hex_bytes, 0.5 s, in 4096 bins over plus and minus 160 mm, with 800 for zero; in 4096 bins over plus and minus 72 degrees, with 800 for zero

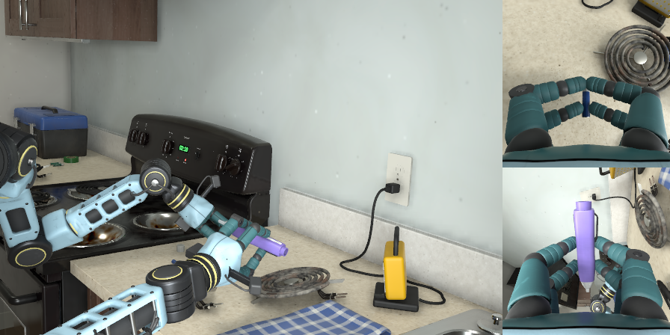R 17 333 1063, 55 -15 82, -11 96 25, 16, tips 19 -17 130, 19 16 131, -19 17 131, -19 -16 131. L -33 435 1371, 73 66 15, 32 -14 -94, 0, tips 19 6 108, 19 -7 108, -19 -11 108, -19 11 109. Camera 514, 1 19 98, 100 -4 0

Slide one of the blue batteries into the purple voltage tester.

8177FB7B67997A1683FC880080080080080080080080080080080080084695B8177EB77E5C4FFF800800800800800800800800800800800800
